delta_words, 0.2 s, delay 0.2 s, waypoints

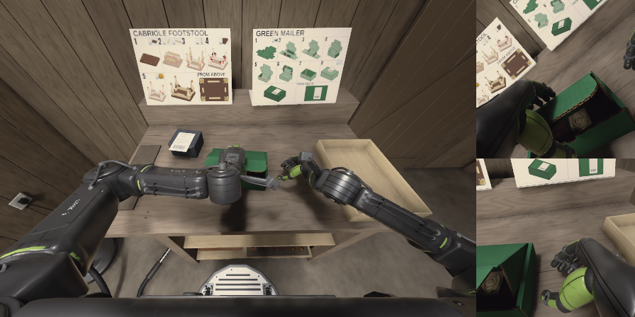R 162 465 344, -56 78 27, 43 0 90, 40, tips 16 19 125, 21 74 125, 4 74 125, -12 75 121, -28 77 109. L 2 429 332, 3 95 32, -9 32 -94, 92, tips 15 5 124, 21 -102 124, 4 -102 124, -13 -100 121, -27 -95 107. Base. Head 0 49. Camera 1410, 0 75 66, 100 0 0

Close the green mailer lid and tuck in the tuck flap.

R right 0 cw 1 close 1t500500500m500501500l500500500 L left 1 up 6 near 4 tipnear 9 tipleft 1 open 3t500503501i500500501m500498502r500498500l500494497 B501500500 E500499
